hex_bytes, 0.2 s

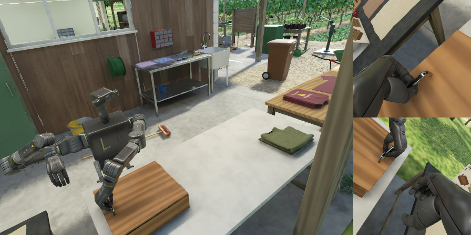R -633 729 797, 0 100 0, 59 0 -81, 45, tips 15 17 124, 21 77 125, 4 77 125, -13 77 122, -27 79 109. L -409 842 722, 17 98 13, 87 -21 44, 0, tips 13 -40 124, 17 -51 125, 4 -48 123, -13 -47 122, -30 -50 109. Base. Camera 982, -4 47 88, 100 9 0

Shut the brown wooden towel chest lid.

8008008008008008008888008008008008008008008008008008008008008008008048088017F67FE7FFFFF800800800800800800800800800800800800800800800800800800
